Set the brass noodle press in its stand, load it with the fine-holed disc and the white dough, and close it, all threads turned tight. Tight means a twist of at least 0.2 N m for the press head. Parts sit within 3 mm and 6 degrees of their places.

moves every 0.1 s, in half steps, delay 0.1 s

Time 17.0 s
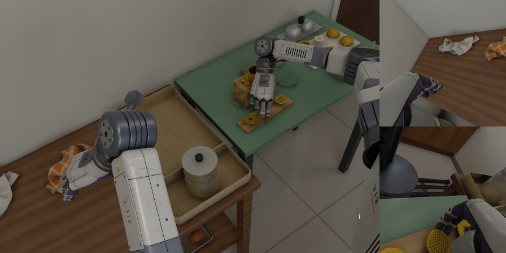C548 R542733472500600499479499402040t515517624i524572626m506573625r490540566l479539560e604670447 L438648346500600500599500488096t515512623i521394624m504394625r487393622l472396602e487635271

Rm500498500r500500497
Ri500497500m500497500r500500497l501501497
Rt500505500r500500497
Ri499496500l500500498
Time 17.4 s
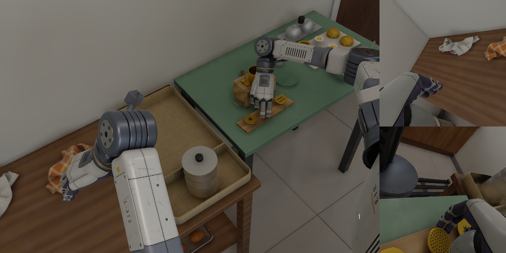C548 R542733472500600499479499402039t515521624i524575625m506575625r490540563l479539557e604670447 L438648346500600500599500488096t515512623i521394624m504394625r487393622l472396602e487635271

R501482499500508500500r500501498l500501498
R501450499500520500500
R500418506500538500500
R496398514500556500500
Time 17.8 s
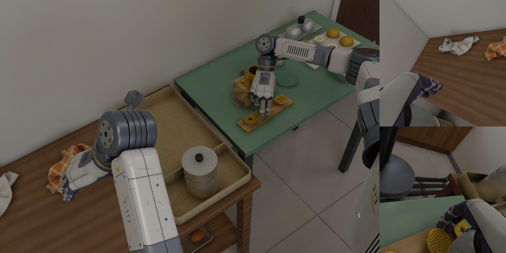C548 R542729472500600499473499404039t515521625i523574626m506574625r490541560l479541554e606670447 L438648346500600500599500488096t515512623i521394624m504394625r487393622l472396602e487635271

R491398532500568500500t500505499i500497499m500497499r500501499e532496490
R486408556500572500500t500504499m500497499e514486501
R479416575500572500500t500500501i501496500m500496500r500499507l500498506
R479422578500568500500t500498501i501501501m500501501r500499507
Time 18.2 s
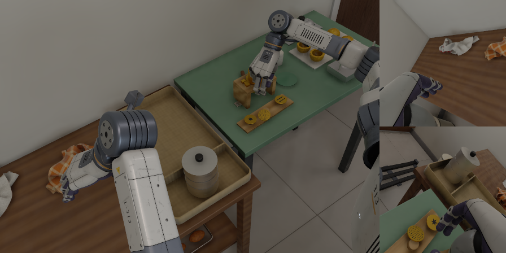C548 R541709479500600500435500424028t515527624i523570625m506571624r490541559l479541554e612669445 L438647345500600500599500488096t515512623i521394624m504394625r487393622l472396602e487635271

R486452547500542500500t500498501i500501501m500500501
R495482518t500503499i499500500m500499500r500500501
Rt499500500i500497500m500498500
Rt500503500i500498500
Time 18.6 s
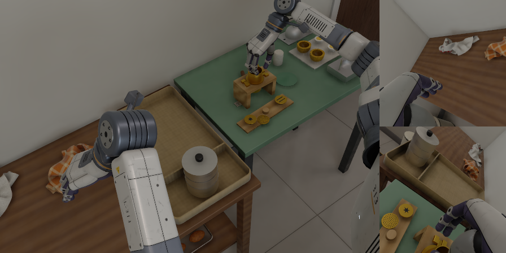C548 R538698489500600499414499448028t515526624i523570625m506570625r490540566l478539560e610666447 L438648346500600500599500488096t515512623i521394624m504394625r487393622l472396602e487635271

R500500500500500500500t500505499i500498499m500499499r500500498l501500498
Rt500502500i499503501m500497498
Rt500489502i498514502m499486489
Rt499471503i497528502m499477472r500500501
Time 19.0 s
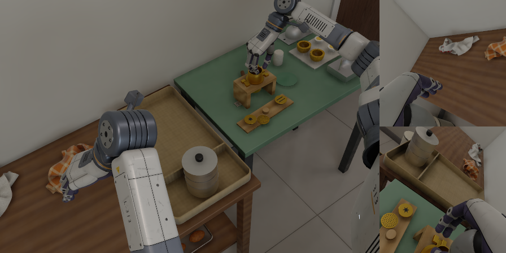C548 R538698489500600500414499448022t515531624i523568625m506567624r490540564l479539558e610666447 L438648346500600500599500488096t515512623i521394624m504394625r487393622l472396602e487635271

Rt500465500i495529499m500480459l500500501
Rt501473497i495523496m501492466r500500502
Rt501483496i495512496m501499482
Rm500499493l500500501
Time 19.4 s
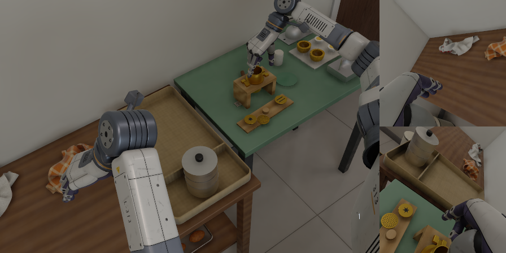C548 R538698489500600500414499448061t515497625i518600626m506544583r490540565l479539559e610666447 L438648346500600500599500488096t515512623i521394624m504394625r487393622l472396602e487635271

Rm500499495
hold
hold
hold
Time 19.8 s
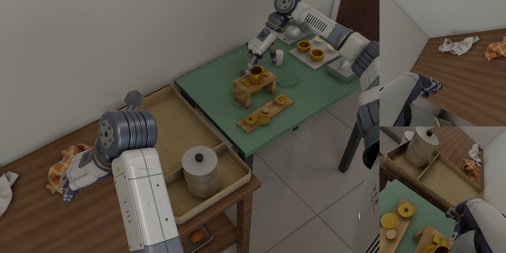C548 R538698489500600500415499448072t515488623i515606623m506543574r490540566l479539559e610666447 L438648346500600500599500488096t515512623i521394624m504394625r487393622l472396602e487635271

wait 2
R501518483500524500500t500515502i500483501
R502538466500548500500t500517499i500481498
R505552452500566500500t500515497i500484495
R504554448500574500500t499510490i500488484
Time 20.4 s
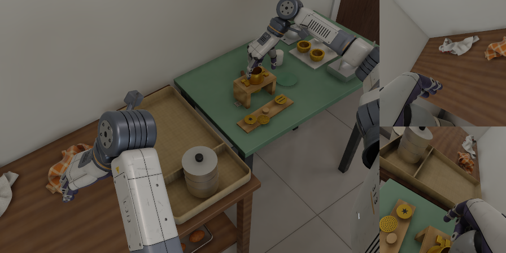C548 R538702486500600500408500462053t516500624i515591624m506543574r490540566l479539559e615671443 L438648346500600500599500488096t515512623i521394624m504394625r487393622l472396602e487635271

R504556445500576500500t500510485i500496492
R503558444500576500500t500506490i500497493e560544429
R501558445501576501500t500504494i500500498
R503556446501576501500t499502501i500496497m500500499r500500499l500500499
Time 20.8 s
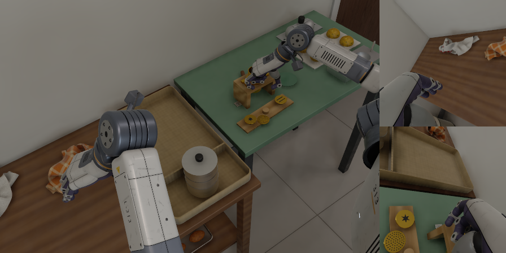C548 R539713475501600500401501513034t516513610i515581612m506543574r490540566l479539559e628683429 L438648346500600500599500488096t515512623i521394624m504394625r487393622l472396602e487635271

R502558452499574501500t500501498i500499497m500500501r499500500l500501500
R501560462499574501500t500501500i500499500m500500499
R498558477500568500500t500503499i500498500m500500497r500500497l500501498
R499550490500556500500t500500498i500500499m500500501r501500500l501500500
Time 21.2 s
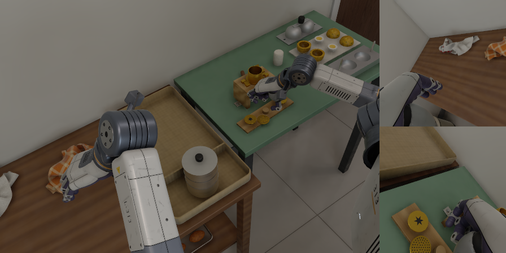C548 R540725465500600500420500560031t515515609i516579609m506543574r490540566l478539559e632693416 L438648346500600500599500488096t515512623i521394624m504394625r487393622l472396602e487635271

R500532497500532500500m500500502r500500501
Rt500499499m500500502r500500502l500500501
R501502501501502499500l500500501
hold
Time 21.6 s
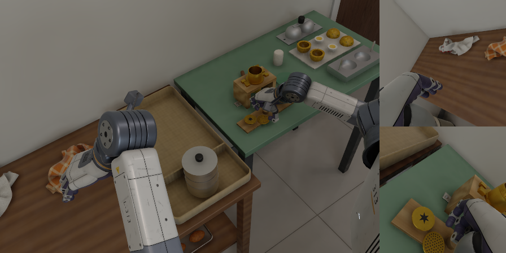C548 R539732464500600500438500579031t515515607i516578608m506543574r490540566l479539559e628700410 L438648346500600500599500488096t515512623i521394624m504394625r487393622l472396602e487635271

hold
hold
R501516501
R503532503
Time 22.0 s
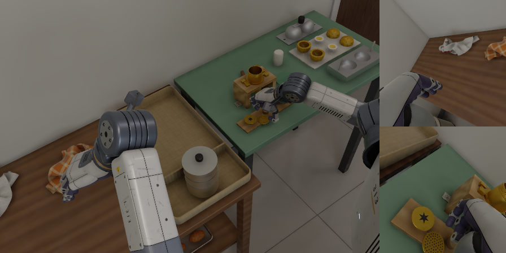C548 R539732464500600500439500579031t515515608i516579608m506543574r490540566l479539560e628700410 L438648346500600500599500488096t515512623i521394624m504394625r487393622l472396602e487635271

R503538503
R499532501
R499520501
hold
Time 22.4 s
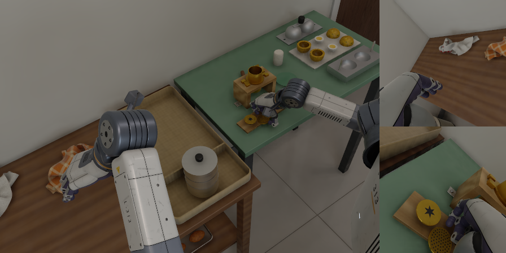C548 R540739465500600500439500579031t515515608i516578608m506543574r490540566l479539560e628702408 L438648346500600500599500488096t515512623i521394624m504394625r487393622l472396602e487635271

R501504499
Ri500501501
Rt502511498i502488500
hold
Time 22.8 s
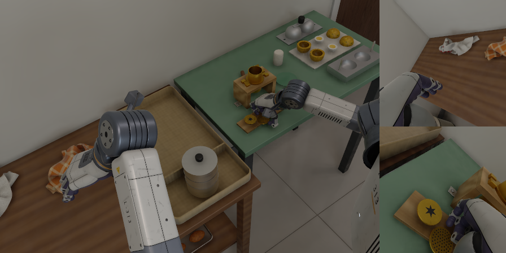C548 R540739465500600501439499579030t515516608i516579608m506543574r490540566l479539560e628702408 L438648345500600500599500488096t515512623i521394624m504394625r487393622l472396602e487635271

Ri501488500
Rt500500499i500499499
Rt499502499i500497498m500500498r500500498l500500499
Ri501496498m500500497r500500497l500500497
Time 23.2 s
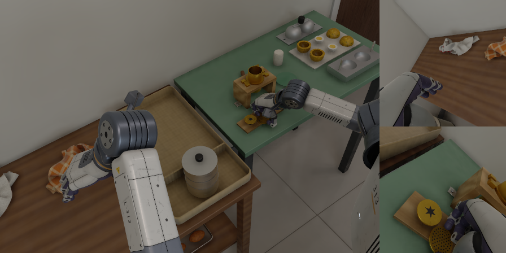C548 R540739465500600501439499579024t517520607i517573608m506543574r490540566l479539560e628702408 L438648345500600500599500488096t515512623i521394624m504394625r487393622l472396602e487635271

Rt500504499m500500497
Rm500500497r500500497l501500497
Rm500500497r500500497
Ri500495499m500500497l500501498
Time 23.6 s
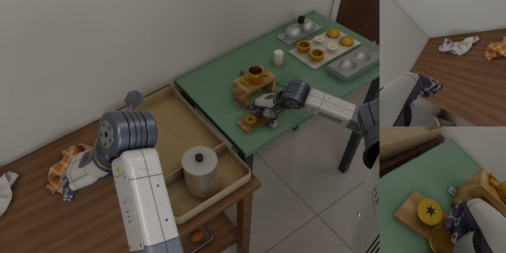C548 R540739464500600500439500579023t516520607i517573607m506544570r490540562l479539556e628702408 L438648345500600500599500488096t515512623i521394624m504394625r487393622l472396602e487635271

Rt500505499i500494499m500500497r500501497l500501498
hold
R500502500t500506498i501493498m500500497r500501497l500501498
R500500500
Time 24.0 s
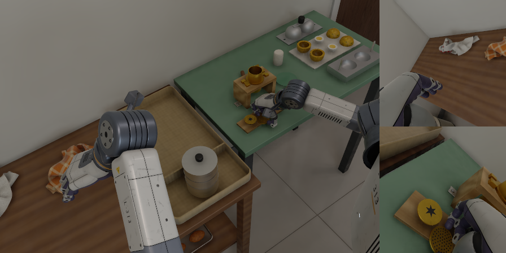C548 R540739464500600500439500579023t516520607i517573608m506544567r490541559l479541554e628702408 L438648345500600500599500488096t515512623i521394624m504394625r487393622l472396602e487635271

R500498500m500500497r500501498l500501498
R500496500
R500492500
R500488500m500501499r499501499l500500499
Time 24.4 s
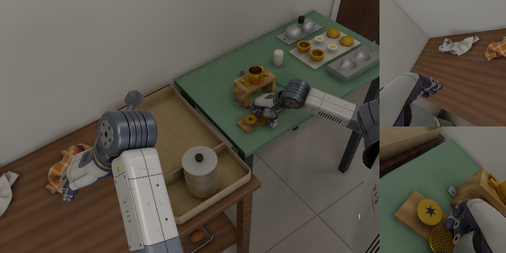C548 R540739464500600500439500579023t516520607i517573608m506544564r490542557l478542552e628702408 L438648346500600500599500488096t515512623i521394624m504394625r487393622l472396602e487635271

R500484500
R500482500
R499480501
R500480500
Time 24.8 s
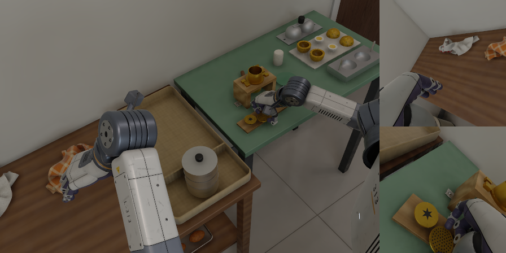C548 R540736464500600500439500579024t516520607i517573608m506545563r490542556l478542551e628701409 L438648346500600500599500488096t515512623i521394624m504394625r487393622l472396602e487635271

R500480500
R500482500
R500488500
hold
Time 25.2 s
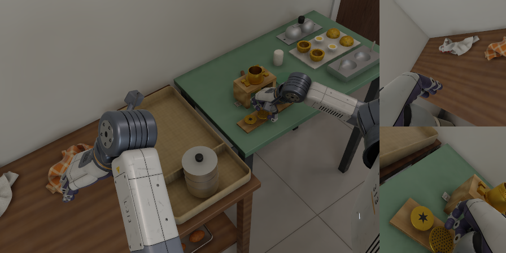C548 R540732464500600500439500579024t516520607i517573608m506545563r490542556l478542551e628700410 L438648346500600500599500488096t515512623i521394624m504394625r487393622l472396602e487635271

hold
hold
R502500509500490500500
R506500516500478500500
R510502523500468500500
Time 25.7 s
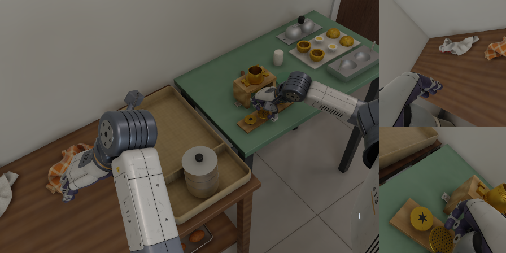C548 R540732465500600500437500578024t516520607i517573608m506545563r490542556l478542551e628700411 L438648346500600500599500488096t515512623i521394624m504394625r487393622l472396602e487635271

R510502526499466501500
R510502526499464501500
R510500526500466500500
R507500523500468500500
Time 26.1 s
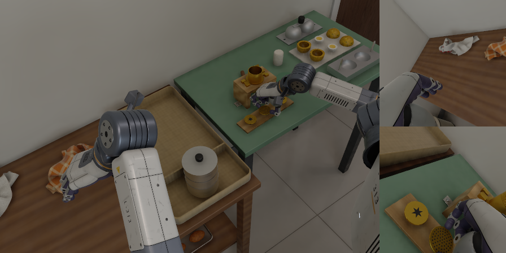C548 R542732470500600499421500561024t516520607i517573608m506545563r490542556l478542551e632693415 L438648346500600500599500488096t515512623i521394624m504394625r487393622l472396602e487635271

R506500519501474501500
R505500512
R501500504500494500500
hold
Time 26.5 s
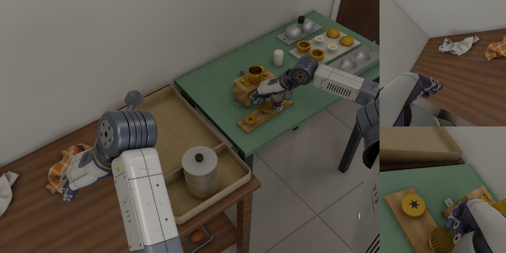C548 R543732474499600500411500546024t516520607i517573608m506545563r490542556l478542551e634688419 L438648346500600500599500488096t515512623i521394624m504394625r487393622l472396602e487635271

R500500500500500500500
hold
R501504499
R501512499
